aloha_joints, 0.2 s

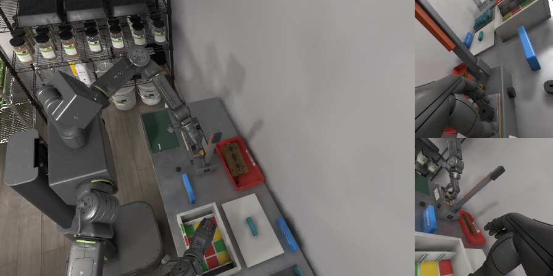R joints 119 119 -121 125 124 -47 -55, 365 -341 1041, 31 33 -89, 61 65 45, 81, tips 13 -11 103, 18 89 104, 3 89 105, -11 90 102, -24 88 86. L joints 109 38 -135 110 82 -18 16, 485 90 934, 0 1 -100, -52 86 1, 31, tips 13 -17 105, 20 -61 105, 6 -61 105, -8 -34 53, -18 -32 49. Torso joints 757. Base. Camera 233 -575 1978, 26 54 -80, 93 -35 7
[1.901, 0.663, -2.356, 1.924, 1.429, -0.320, 0.286, 0.39, 0.013, -0.017, 0.105, 0.020, -0.061, 0.105, 0.006, -0.061, 0.105, -0.008, -0.034, 0.053, -0.018, -0.032, 0.049, 2.081, 2.070, -2.110, 2.188, 2.164, -0.819, -0.969, 1.00, 0.013, -0.011, 0.103, 0.018, 0.089, 0.104, 0.003, 0.089, 0.105, -0.011, 0.090, 0.102, -0.024, 0.088, 0.086, 0.757, 0.000, 0.000, 0.000]

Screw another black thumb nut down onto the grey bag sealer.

[1.691, 0.747, -2.080, 2.050, 0.821, -0.758, 1.118, 0.39, 0.013, -0.017, 0.105, 0.020, -0.061, 0.105, 0.006, -0.061, 0.105, -0.008, -0.034, 0.055, -0.017, -0.033, 0.049, 2.080, 2.070, -2.114, 2.188, 2.164, -0.816, -0.972, 1.00, 0.013, -0.010, 0.104, 0.018, 0.089, 0.104, 0.003, 0.089, 0.105, -0.011, 0.090, 0.102, -0.023, 0.088, 0.086, 0.759, 0.000, 0.000, 0.000]
